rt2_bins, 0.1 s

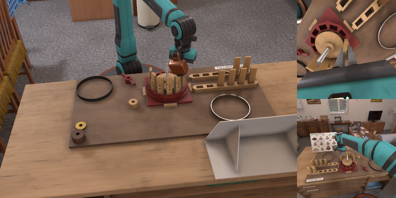R 526 290 148, 0 0 -100, 41 91 0, 11. Camera 1721 183 1049, -75 -3 -66, 0 100 -4

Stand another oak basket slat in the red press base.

0 128 128 125 128 128 128 255
